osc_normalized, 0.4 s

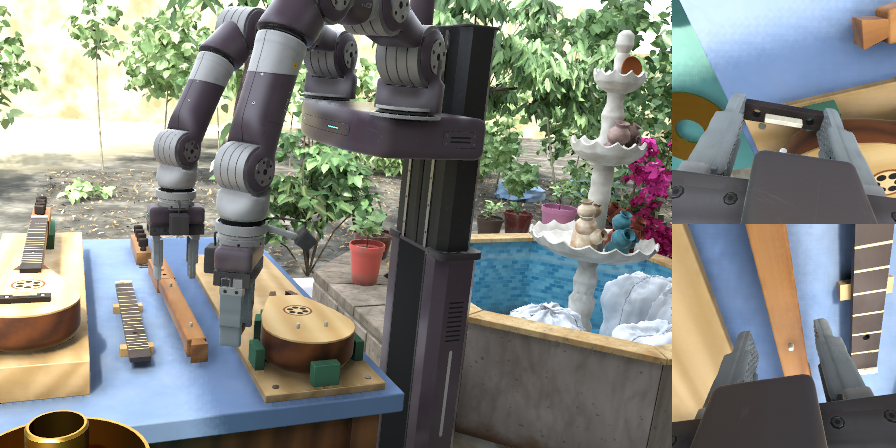R 456 99 68, 0 1 -100, 100 -1 0, 50. L 427 429 88, 1 0 -100, -46 -89 0, 63. Base. Camera 663 1275 445, -39 -89 -22, -92 39 8

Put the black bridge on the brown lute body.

[0.000, 0.000, 0.000, 0.000, 0.000, 0.000, -0.06, -0.164, -0.017, 0.055, 0.004, 0.008, -0.447, -0.13, 0.000, 0.000, 0.000]
